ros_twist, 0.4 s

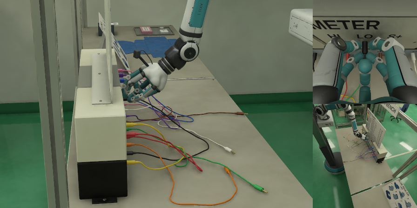R 639 -254 177, 76 1 -65, -52 -59 -61, 21, tips 0 -24 147, 23 -8 147, 5 9 145, 13 -17 93, -10 -2 145. Base. Camera 728 1259 716, -11 -93 -35, -99 12 0

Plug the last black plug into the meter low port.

twist: {linear: {x: -0.001, y: 0.001, z: -0.002}, angular: {x: 0.00, y: 0.00, z: 0.00}}
gripper: {position: 0.025}
thumb: {thumb_x: 0.000, thumb_y: 0.000, thumb_z: 0.000}
index: {index_x: 0.000, index_y: 0.000, index_z: 0.000}
middle: {middle_x: 0.027, middle_y: 0.038, middle_z: 0.019}
ring: {ring_x: 0.000, ring_y: 0.000, ring_z: 0.000}
little: {little_x: -0.045, little_y: -0.013, little_z: 0.018}
cmd_vel: {linear: {x: 0.000, y: 0.000}, angular: {z: 0.000}}
